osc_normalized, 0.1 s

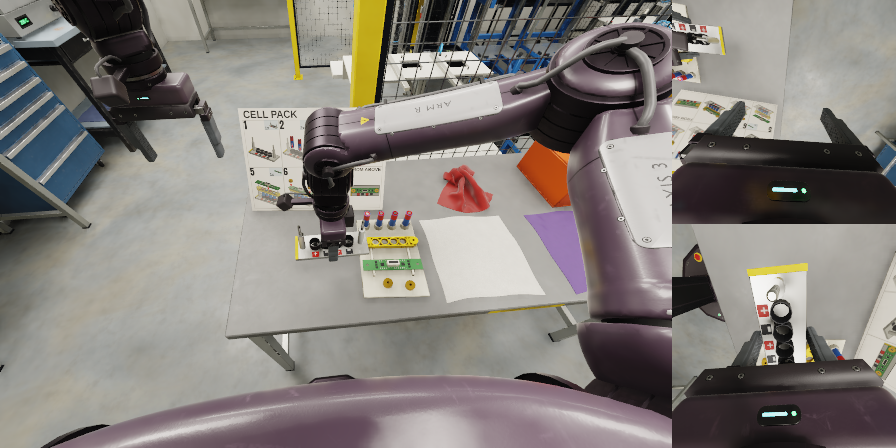R 447 -28 131, 0 0 -100, 100 1 0, 64. L 530 226 344, 0 0 -100, 0 100 0, 110. Base. Head -6 53. Camera 131 -7 623, 60 -6 -80, -10 -100 0

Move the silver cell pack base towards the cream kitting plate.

[-0.003, 0.054, -0.022, 0.000, 0.000, 0.000, 0.02, 0.000, 0.000, 0.000, 0.000, 0.000, 0.000, -1.00, 0.000, 0.000, 0.000, 0.000, 0.000]
